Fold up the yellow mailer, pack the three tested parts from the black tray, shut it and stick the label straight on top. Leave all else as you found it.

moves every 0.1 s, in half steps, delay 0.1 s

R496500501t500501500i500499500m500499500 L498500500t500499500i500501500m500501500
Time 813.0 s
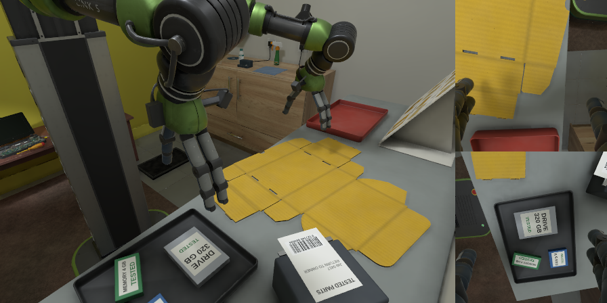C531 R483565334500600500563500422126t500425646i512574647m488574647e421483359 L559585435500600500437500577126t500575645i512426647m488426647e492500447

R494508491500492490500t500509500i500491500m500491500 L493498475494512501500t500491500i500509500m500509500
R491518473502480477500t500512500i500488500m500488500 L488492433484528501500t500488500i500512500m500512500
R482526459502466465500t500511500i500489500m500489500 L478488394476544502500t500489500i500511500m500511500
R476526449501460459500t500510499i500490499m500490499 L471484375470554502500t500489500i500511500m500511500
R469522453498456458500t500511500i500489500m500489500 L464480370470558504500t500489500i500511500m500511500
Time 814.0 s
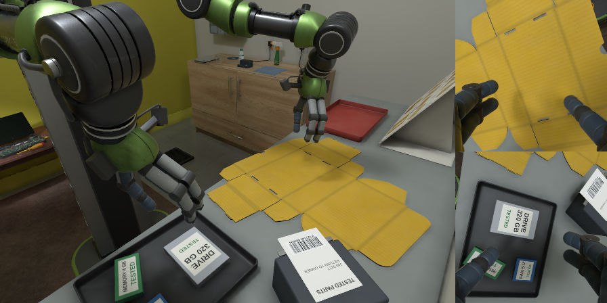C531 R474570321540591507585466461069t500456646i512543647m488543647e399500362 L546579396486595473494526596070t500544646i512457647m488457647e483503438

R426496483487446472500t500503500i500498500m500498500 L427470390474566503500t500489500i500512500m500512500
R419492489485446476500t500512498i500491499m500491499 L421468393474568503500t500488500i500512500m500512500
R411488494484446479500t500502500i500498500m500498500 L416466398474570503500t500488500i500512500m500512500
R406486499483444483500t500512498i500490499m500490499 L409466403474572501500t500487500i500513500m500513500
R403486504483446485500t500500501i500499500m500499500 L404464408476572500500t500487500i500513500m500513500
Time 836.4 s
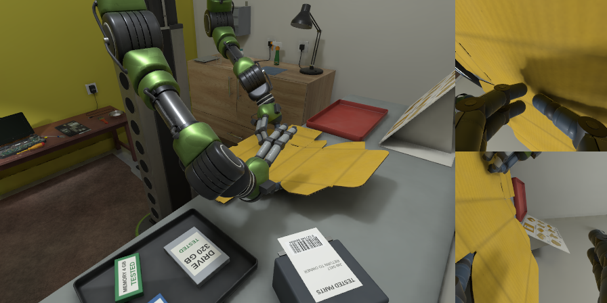C531 R531585376569504572502400504126t500423644i512574647m488574647e450522398 L533605425497560420582547532006t500510644i512487646m488487646e493527537

R462464509529500478500 Lt500519506
R464470510527500479500t500508504 Lt500520506
Lt500520506
R487492505t500509504 Lt500521506
Rt500508503 Lt500521506
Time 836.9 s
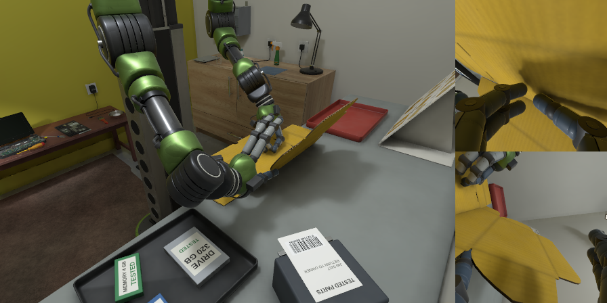C531 R525579378569487571491401491126t500424646i512574647m488574647e447523398 L532605423497560420582547532007t500511644i512487646m488487646e494528536

Lt500522506
hold
Rt500506502 Lt500523506
hold
R499500504
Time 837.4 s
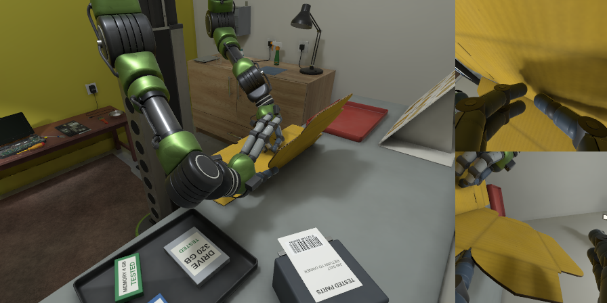C531 R525579378569486571490401490126t500427646i512574647m488574647e447523398 L532605423497560420582547532008t500512645i512487646m488487646e494528536

R498498523501502499500t500504501 Lt500524505
R495496544504502498500
R487492553504502498500 L500520497499500499500t500525505
R477492549t500502501 L500520497496500496500
R472494539 L500520497494500495500
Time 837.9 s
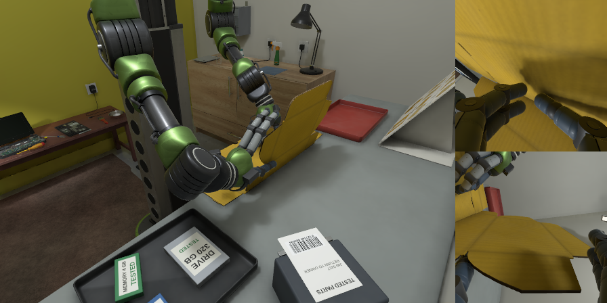C531 R523577384569485571489401490126t500428647i512574647m488574647e442527406 L532605423498559419583546531008t500513645i512487646m488487646e494528536

R470500535501500501500t500500501 L500520497493500493500t500526505
R473510538493500510500t500499500 L500520497494500492500
R478518542482500519500 L500520497494500492500
R484526547474500528500t500498499 Lt500526505
R488532546470500532500t500496498 L501520499
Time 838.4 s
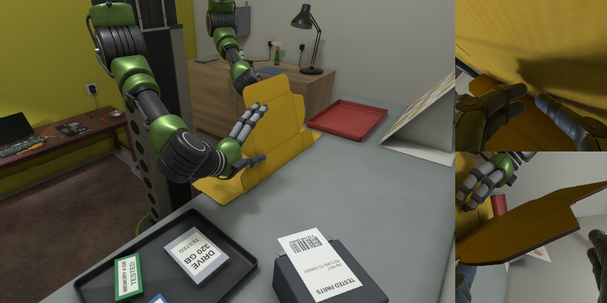C531 R519578391570493571494400496126t500430648i512574647m488574647e437529415 L532605423501554416585543529010t500514645i512487646m488487646e494527537

R490536540473500529500t500494497
R493536531478500524500t500493497
R497528519486500515500t500492497 Lt500525505
Rt500489496
Rt500485494 Lt500526506
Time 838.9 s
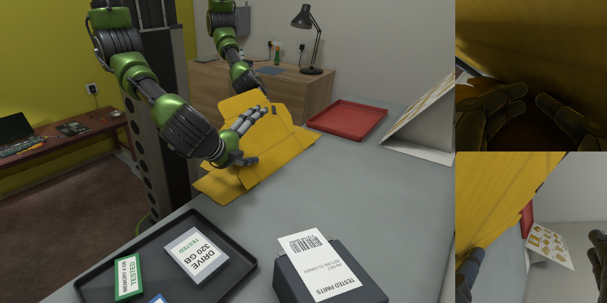C531 R517583397570516570510401513122t500435649i512574647m488574647e431531425 L531605423501553415586543529010t500514645i512487646m488487646e494527537

Rt500482493
R496516507t500479491
Rt500478490 Lt500525505
Rt500476489
Rt500475488
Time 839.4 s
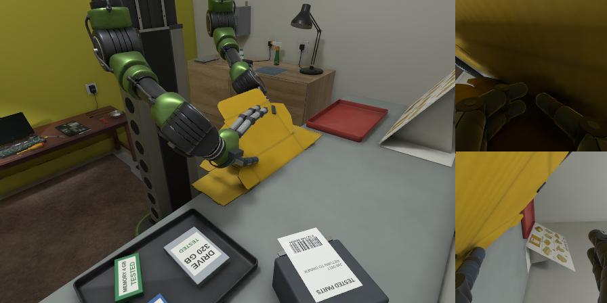C531 R517583397570516570510401513123t500435649i512574647m488574647e431531425 L531605423501553415586543528010t500514646i512487646m488487646e494527538

R496506496510500498500t500473487
R495492479521500489500t500472486
R496484466529500480500t500471486
R497484459530500479500t500474486
R501488460527500479500
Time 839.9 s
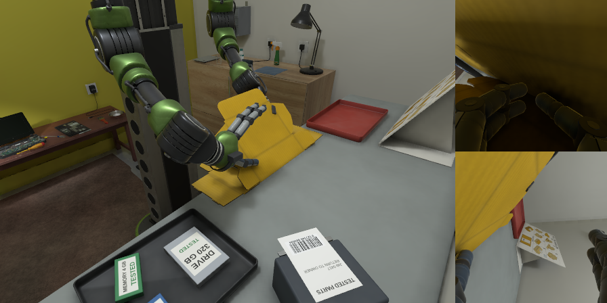C531 R517579394571501571499400501126t500415641i512574647m488574647e434531421 L531605423501553415586543528010t500514646i512487646m488487646e494527538

R503492462526500480500t500489493
R514492461521500484500t500495496
R527494459t500500499
R539500457t500504502
R543508458500500503500t500509505
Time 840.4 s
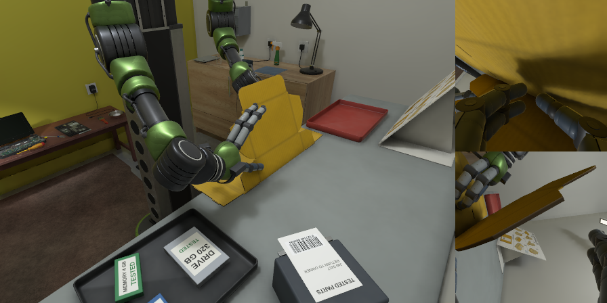C531 R519576387570484570489401489126t500408636i512574647m488574647e438529412 L531605423501553415586543529010t500514646i512487646m488487646e494527538

R530516465490500502500t500511506
R506522470474502498500t500512506
R483526477463504493500t500510505
R469528480457504493500 Lt500526504
R467528489456506492500t500503502
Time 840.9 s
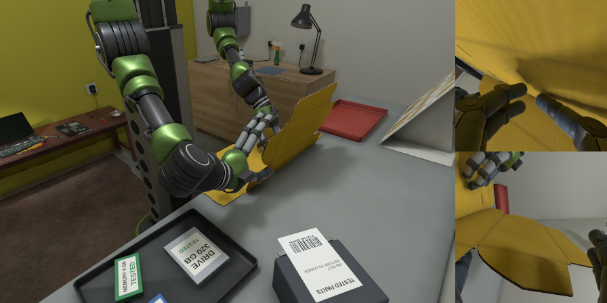C531 R520580380570495571487401506126t500424644i512574647m488574647e440527407 L532605423501553415586543528010t500514646i512487646m488487646e494527538

R469526499456506492500
R471524508456508492500
R471524514456510492500
R471524517456512492500
R470526515457512493500 Lt500525505
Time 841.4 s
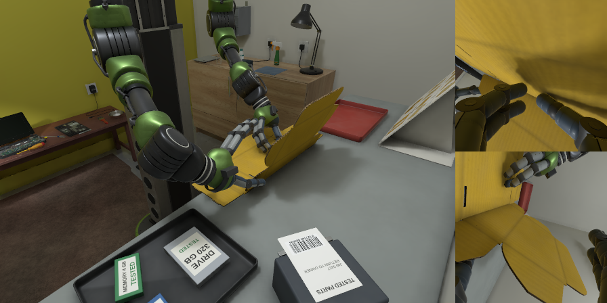C531 R514585381574513566483409537126t500425645i512574647m488574647e432531421 L532605423501553415586543528011t500515645i512487646m488487646e494527538

R473514524467510500500
R475494536485510513500
R484476550500510524500
R497468562508510532500t500501501
R516472566511510535500
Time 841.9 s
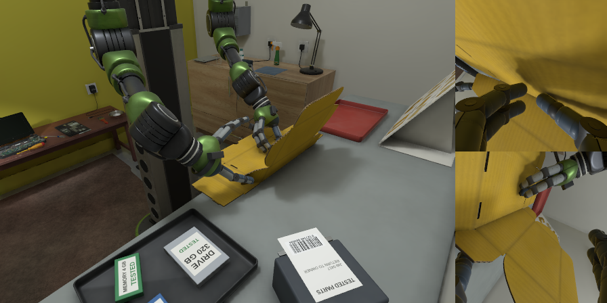C531 R509584388577526559492413549126t500424645i512574647m488574647e425531434 L531605423501553415586543528011t500515645i512487646m488487646e494527537

R534480566511510535500
R554490560513512533500 Lt500524505
R570500551513512533500t500502501
R582514537511510526500t500502501
R592528522508508518500
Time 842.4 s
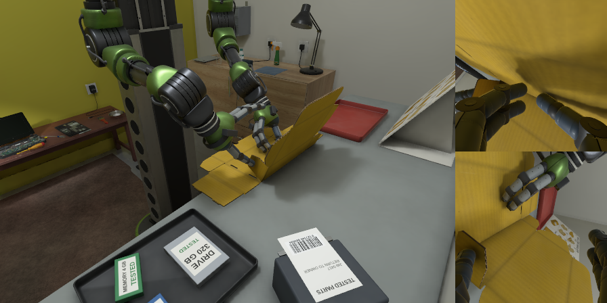C531 R518581400573540555517411542126t500424646i512574647m488574647e420531438 L531605423501553415586543528011t500515645i512487646m488487646e494527537

R578532509t500502500
R552524499
R510504498
R467486500500498500500
R436478493497496494500
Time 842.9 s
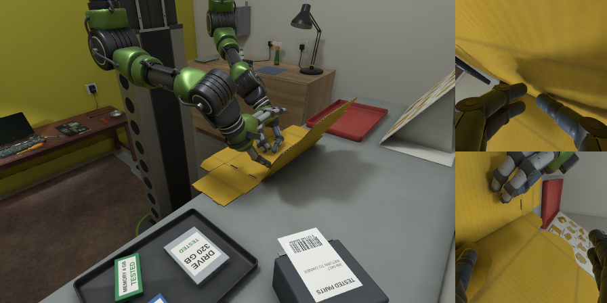C531 R527584402573542554523411539126t500427646i512574647m488574647e426531432 L532605423501553415586543528010t500514645i512487646m488487646e494527538

R420480481494492486500t500499500
R422490467492492476500
R432500456492490471500t500499500
R452506461493492475500
R473506473
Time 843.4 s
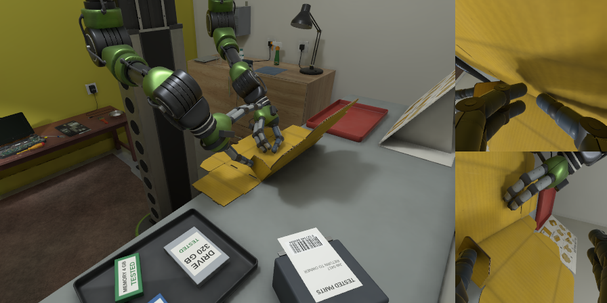C531 R512581396575535557508411544126t500425646i512574647m488574647e420531439 L532605423501553415586543528011t500515645i512487646m488487646e494527537

hold
R500504494499500499500
hold
Lt500523505
R500504497501500501500t500505500i500495500m500495500 L503516500
R488506492509498508500 L503500500
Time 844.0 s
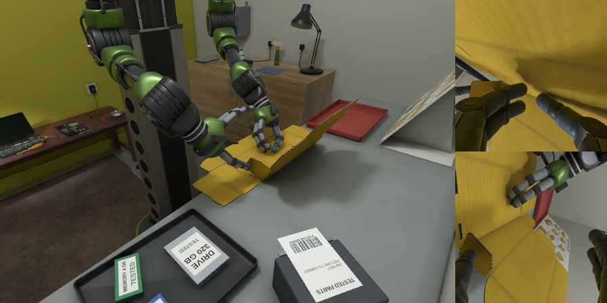C531 R511581395575533557505411546126t500425646i512574647m488574647e421531439 L532605423501553415586543528011t500515645i512487646m488487646e494527537

R475508488516496515500t500508499i500491499m500491499 L503484500
R466510493522494520500t500504499i500497499m500497499 L503472500
R463510504524492524500t500508500i500493500m500493500 L506470500506498505500t500514502
R463514523524492524500t500505500i500495500m500495500 L513478501521498516500t500504500
R465516538524492524500t500509500i500490500m500490500 L519486503537498528500t500485497
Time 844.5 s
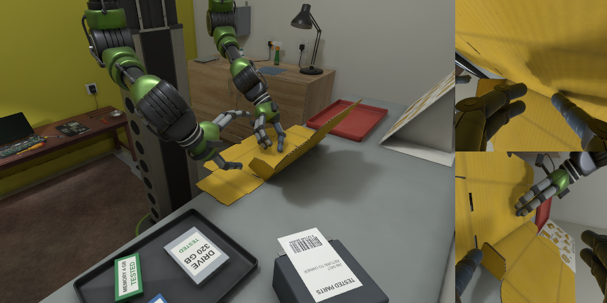C531 R506582394571534562512408536113t500435645i512565647m488565647e423531437 L532601423501555416585543530031t500535650i512487646m488487646e494527539

R464518548524492524500t500503500i500498500m500498500 L524494503548500539500t500481496
R464520554522492523500t500511501i500492501m500492501 L524498503554502544500t500483496
R460522556522492520500t500506500i500494500m500494500 L526500502556502546500
R457524561523494516500t500511500i500489500m500489500 L526502502557502547500
R453524566525496514500t500510499i500490499m500490499 L527502503557500547500
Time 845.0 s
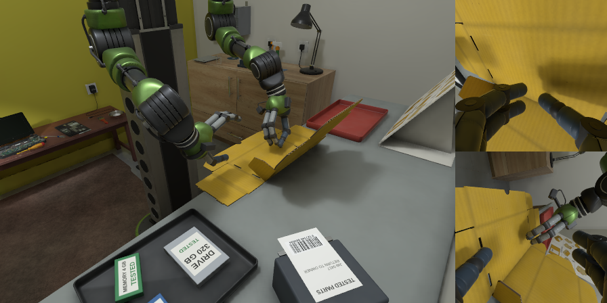C531 R498586404561533572527406520089t500447646i512553647m488553647e422531438 L537600424484578440572551547012t500516646i512487646m488487646e496530522

R451526569526496513500t500511500i500489500m500489500 L524504503553500543500
R451528569525498512500t500510500i500489500m500489500 L519514503538500529500
R452534567526498510500t500506500i500495500m500495500 L509528502
R456542566527500509500i500497500m500497500 L503542503
R463546561529502507500t500504500i500495500m500495500 L500544503504500501500
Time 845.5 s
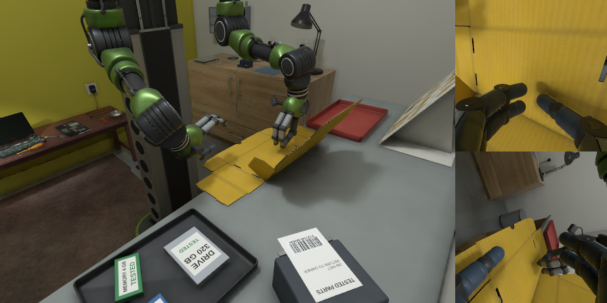C531 R490590417558526578534406505062t500461646i512540647m488540647e419530442 L541602425465586463561551561011t500515646i512487646m488487646e505531507

R475536542 L499532501
R488522522511502502500t500501500i500499500m500499500 L499524501
Rt500511498i500493499m500493499 L497518500500500500500t500507503
Rt500502500i500499500m500499500 Lt500509504
Rt500508499i500493499m500493499 Lt500512505
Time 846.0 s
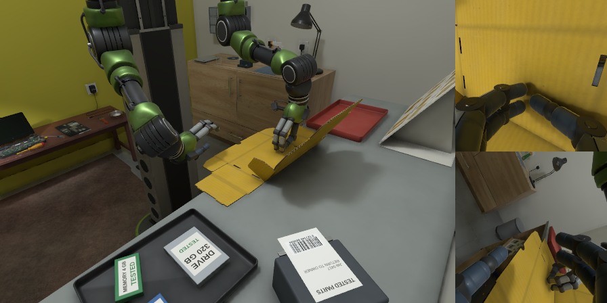C531 R485596425558517580537407493049t500468645i512534646m488534646e419530443 L541606425465587464561550561002t500506642i512487646m488487646e506531505

Rt500496500i500501500m500501500 Lt500514506
Rt500496500 Lt500515506
Lt500517507
R500502497 Lt500518507
Lt500520507
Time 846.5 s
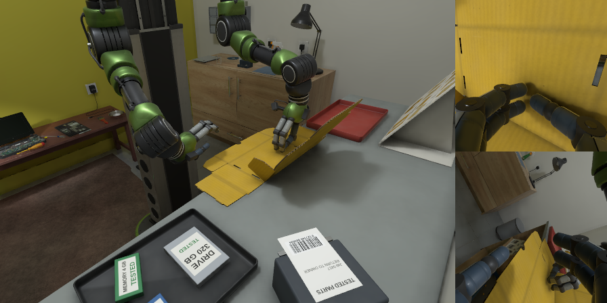C531 R485596425558517580537407493052t500465645i512534646m488534646e419530443 L541606425465586464561550561004t500508643i512487646m488487646e506531505

L496516499t500521507
Lt500522507
Lt500523507
Lt500524507
Ri500499500m500499500 Lt500525507
R497518494504502498500t500502500i500498500m500498500 L493518496t500526507
R492542485508504494500t500506500i500496500m500496500 L485518489t500527507
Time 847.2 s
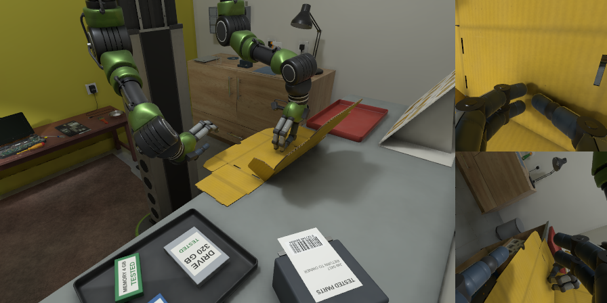C531 R485596424558517580537407493052t500465645i512534646m488534646e419530443 L541606425465586464561550561005t500509643i512487646m488487646e506531505

R495560476511504491500t500502500i500499500m500499500 L481520482t500528507
R506564470510504493500t500499500 L475522477t500528507
R523550464507502495500i500501500m500501500 L473526473
R536530455504500498500 L471528473
R538512459501498499500 L474528478t500524506
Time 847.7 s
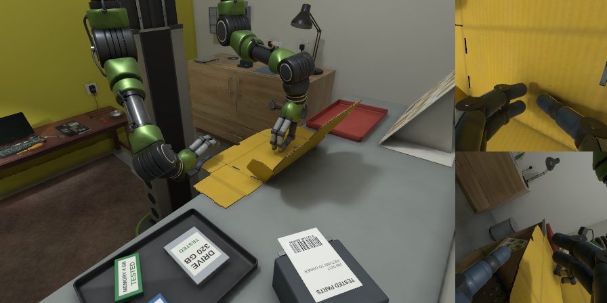C531 R486606420560509579532406486049t500466645i512532646m488532646e426531433 L539604422466587464561549562011t500515645i512487646m488487646e506531504

R526504472 L478528485
Lt500523506
R504502496
hold
Lt500522505
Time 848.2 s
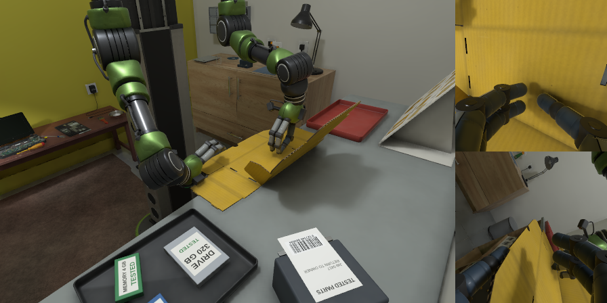C531 R490606416560508580532406486049t500466645i512532646m488532646e430531426 L537604420466587465561549562012t500516646i512487646m488487646e506531503

Lt500521505
hold
R498504496
R500504494 Lt500520505
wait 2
Lt500519505
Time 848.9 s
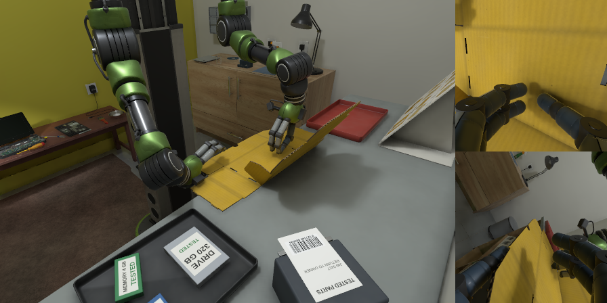C531 R489606415560508580532406486049t500466645i512532646m488532646e430531426 L537604420466587465562549562012t500516646i512487646m488487646e506531503

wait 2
R507488504499500501500 L489530498
R513474509494500503500 L490530499t500518505
R515458511489502503500 L492530500
R510450507482504502500 L492530500
R510446501479506500500
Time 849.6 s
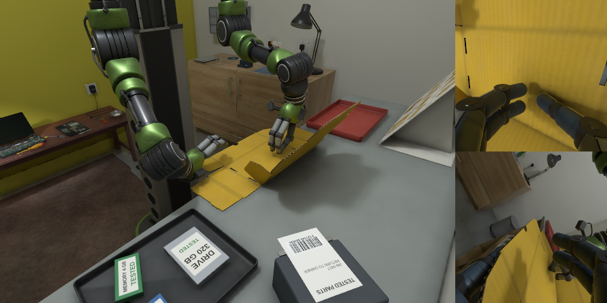C531 R491601416560514579534406491052t500463645i512532646m488532646e426531433 L537604420466587465561549562010t500514646i512487646m488487646e506531503

R511446497476508497500t500503500
R517448491476508494500t500506500
R522454485476508494500t500508500
R527460479477504493500t500510500
R533470476477502493500t500510499
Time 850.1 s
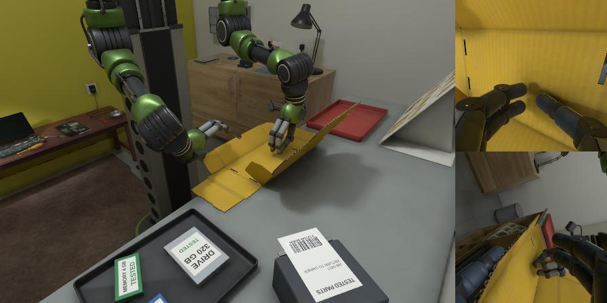C531 R494592415564525573532405504055t500461646i512532646m488532646e420530441 L538604420466587464561550561010t500514645i512487646m488487646e506531503

R537478471477500493500t500510499 L490528502
R538488470476498494500t500509499
R538500467476498494500t500508499 Lt500521505
R538512470476500494500
R536522470479500497500
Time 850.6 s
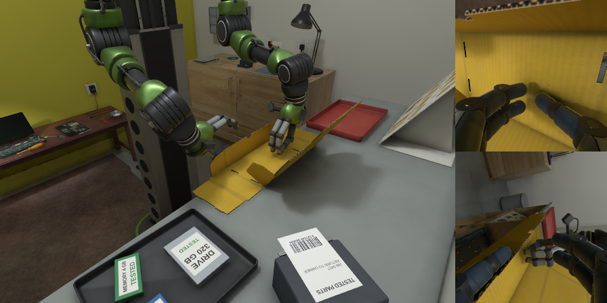C531 R501589409565535568528406522046t500469645i512532646m488532646e419530441 L538605420466587464561550561009t500513645i512487646m488487646e506531503

R534530472484500499500 Lt500522505
R531534475490500502500t500499500
R527536476494500503500 Lt500523505
R519530482t500495501
Rt500493501
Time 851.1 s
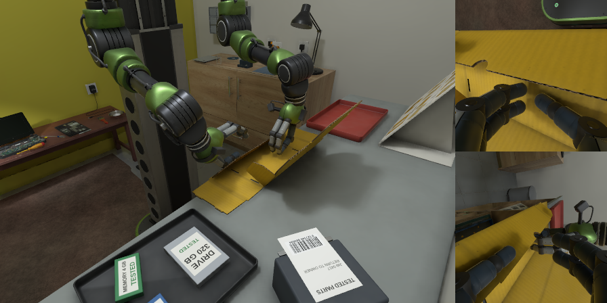C531 R507593405565541565529409528043t500473645i512532646m488532646e422531436 L538605420466587464561550561009t500513645i512487646m488487646e506531503

R505514494t500493501
Rt500491500 Lt500524505
Rt500489500
Rt500488500
Rt500487501
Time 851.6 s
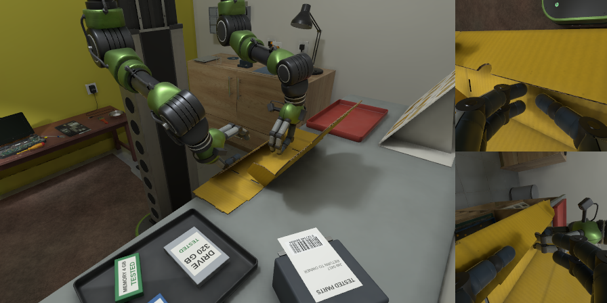C531 R507594405565542564530409529043t500473645i512532646m488532646e422531436 L538605420466587463561550561009t500513645i512487646m488487646e507531503

R497504492501494496500t500486501
R485490489505488494500t500485501 Lt500525506
R476478494510488493500t500484501
R466470504515490495500
R460476517520496499500t500492500
R456488527524498503500t500496500 Lt500526506
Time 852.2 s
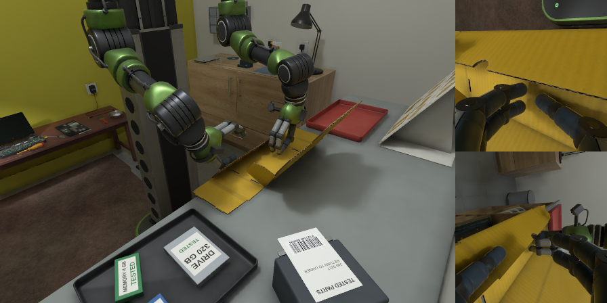C531 R503589405562537569527407526057t500459646i512532646m488532646e422531437 L538605420465587464561550561009t500513645i512487646m488487646e506531503

R457504529527500506500t500499500
R460516529529500507500t500502500
R456530506526502510500t500504500
R447540475526502513500t500507500
R442542442523500516500t500507500
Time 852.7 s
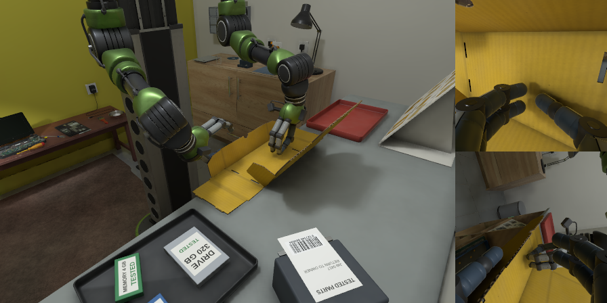C531 R494591410561527574531405508056t500459646i512532646m488532646e423531437 L538605420465587464561550561010t500514645i512487646m488487646e506531503

R445538417519500515500
R474520419508498512500t500503500
R510496436495496506500 Lt500526505
R546476461482492502500
R567468486474488498500
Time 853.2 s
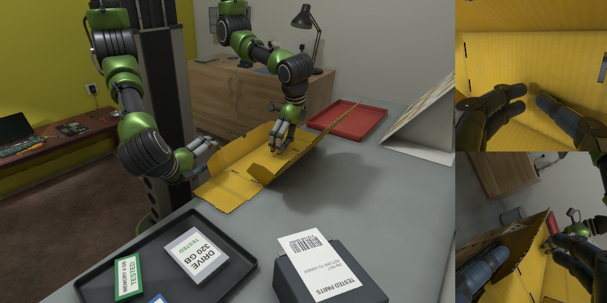C531 R487595397560524577538407500050t500465646i512532646m488532646e429531426 L538605419465587464561550561010t500514645i512487646m488487646e506531503

R575470509473486497500
R575480531473484494500
R566492550474484495500
R555504564477484495500t500502499 Lt500527505
R537516572483486495500
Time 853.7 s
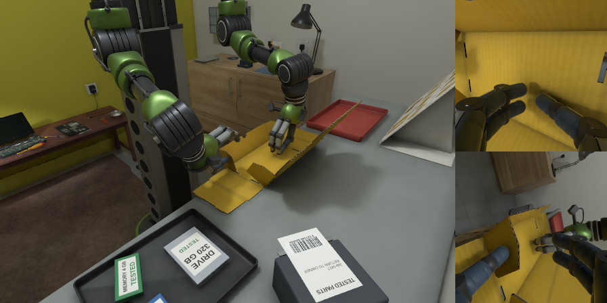C531 R502590399551539577535409523050t500465646i512532646m488532646e429531428 L538605419465587464561550561010t500514645i512487646m488487646e506531503

R519528577490488496500 Lt500527506
R504530564t500501500
R497524538
R497504494503502500500t500500501
R498482449504508501500t500499501
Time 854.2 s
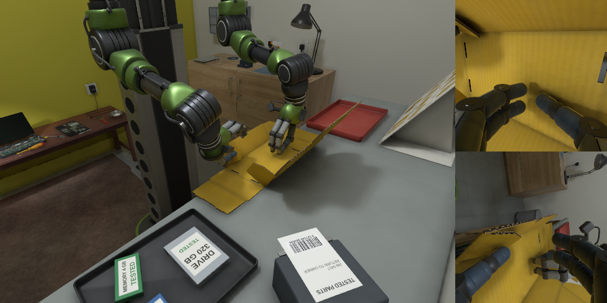C531 R505594411547543577532410531048t500467645i512532646m488532646e426531432 L537605419465587464561550561010t500514645i512487646m488487646e506531503

R482472416511514502500
R459478403521518503500
R448484420516518501500 L492516506
R459482447494514495500 L490498505
R479474475473508491500 L492484506
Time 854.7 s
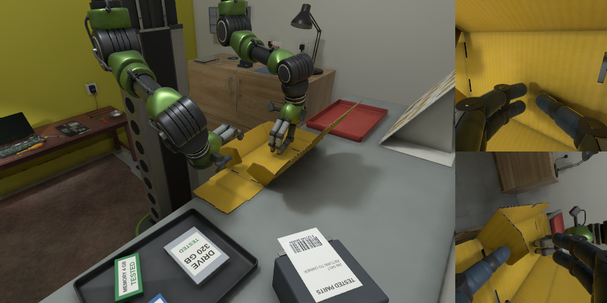C531 R499590396555536576535408519049t500466646i512532646m488532646e429531428 L537604419465587464561550561011t500515646i512487646m488487646e506531503

R494466492460506493500 L493474507
R511458502459502503500 L507460522496496504500t500522501i500497500m500497500
R529452510460502515500 L527442541486492512500t500511500i500499500m500499500
R543450515463500523500 L545436557475492515500t500499497i500495500m500495500
R550452519464500527500 L551448571465494514500t500489497i500493500m500493500
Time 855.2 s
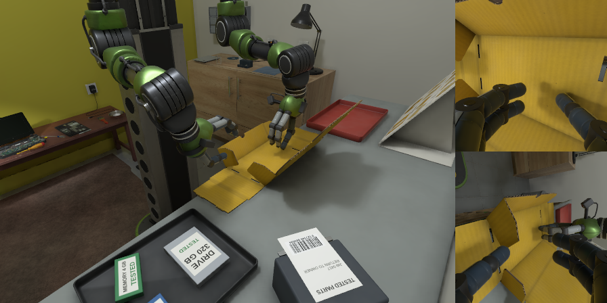C531 R500582394555555562537417541049t500466646i512532646m488532646e423531435 L539596423463584460558554561037t500539650i512485646m488485646e504531509

R562466530464500530500 L550466576461498510500t500500496i500499499m500499499
R577488543464500530500 L549478580455502508500t500490497i500495500m500495500
R586512557464500530500 L553488570454504506500t500493498i500495500m500495500
R590532561466500528500 L558498558453506503500t500494500i500492501m500492501
R579556559469500528500 L564504545453508501500t500499500
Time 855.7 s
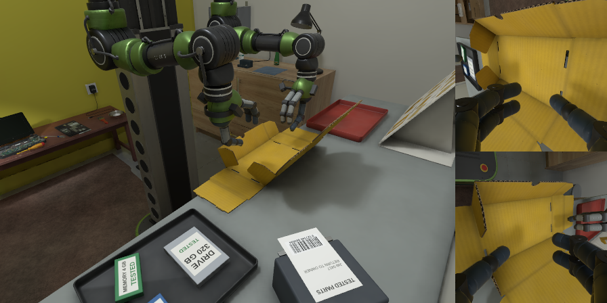C531 R512578400542577547552437558049t500466646i512532646m488532646e426531431 L549589436457568441553572545032t500528646i512479646m488479646e497531516

R562582554471500525500 L567508540453508501500i500497500m500497500
R544602543475500515500 L568510538453510501500t500504500i500495500m500495500
R529614527479500505500 L567510537453510501500t500501500i500499500m500499500
R518602513486500498500 L569514520455510499500t500506500i500494500m500494500
R507580504 L569518496455510496500
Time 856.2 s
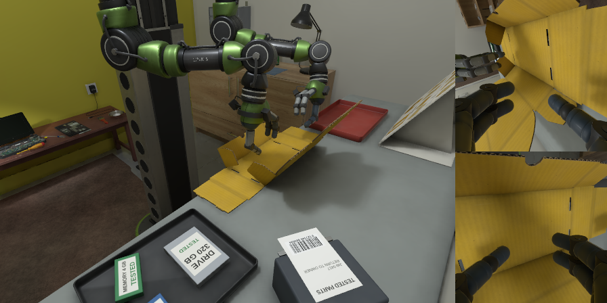C531 R526596409529591529560459569049t500466646i512532646m488532646e437531428 L564589444450542424552584512040t500529646i512472647m488472647e504531511

R501548501 L557518482463510496500
L535512483
hold
Rt500496501
Rt500495501 L500502500
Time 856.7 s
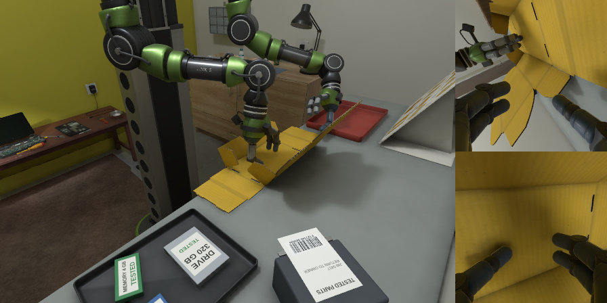C531 R526603409530592526560461570046t500470645i512532646m488532646e438531428 L572591442447527420554584492049t500534646i512468647m488468647e515530508

Rt500494501
Rt500493501 L503508494500500500500i500499500m500499500
L514526472493504502500
Rt500492502 L522542450487506502500
Rt500492502 L503542435487508502500
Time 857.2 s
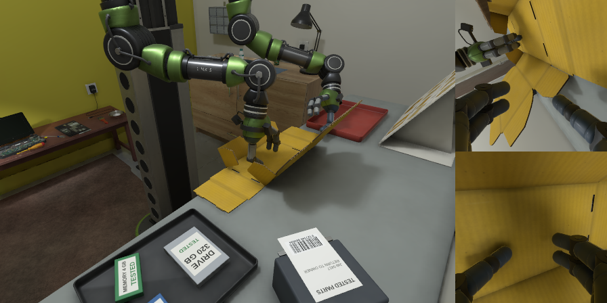C531 R526603410530592526560461570047t500469644i512532646m488532646e438531428 L573592441446526420553584492049t500534646i512467647m488467647e517530508

R499512501t500491502 L472528439493504502500
L446500470507500504500
R497512503501500496500t500490502 L435476500519494506500
L430462512526492510500
Rt500489502 L428462505532490513500
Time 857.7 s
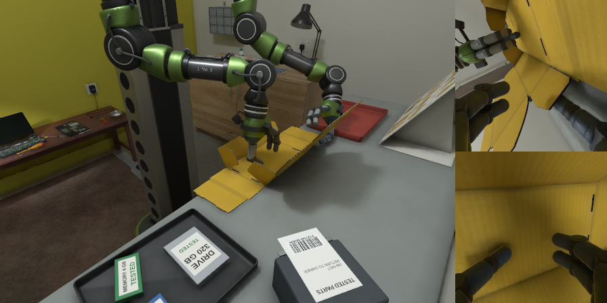C531 R526603410529592526560461570047t500469645i512532646m488532646e438531428 L568596432444523421551585489050t500534646i512467647m488467647e518530505

L427470485533488514500
Rt500489502 L432480468535488515500
Rt500488502 L440492447532488516500
L450504433530490514500
L470520421523492510500
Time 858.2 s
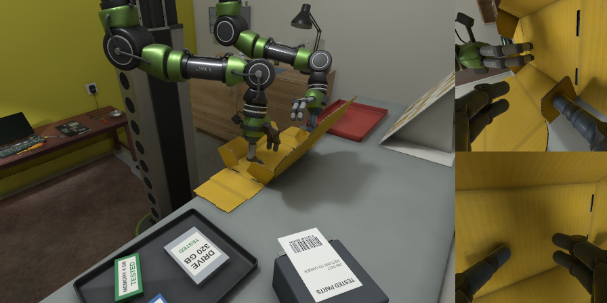C531 R526603410530592526560461570048t500468645i512532646m488532646e438531428 L554590429447537423543589513051t500535646i512467647m488467647e504531511

R497514500t500487502 L485532419513494507500
L497528438
L500516470501498501500t500500499
L498492514
Rt500486502 L498478547499502499500
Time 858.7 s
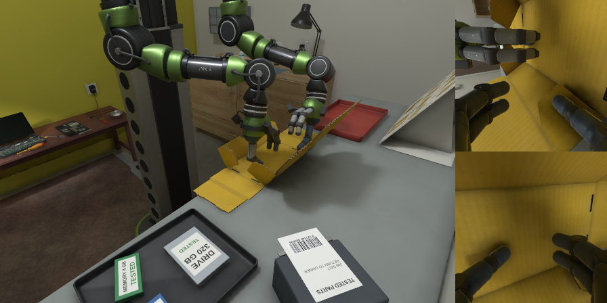C531 R526603410530592526560461570048t500468645i512532646m488532646e438531428 L550594416449542425538589524050t500534645i512467647m488467647e508531506

L507474569490504496500
Rt500485502 L520482576480508492500
L535492568474510490500t500500501
L540502563476510491500
Rt500485502 L526510575489508506500t500500501
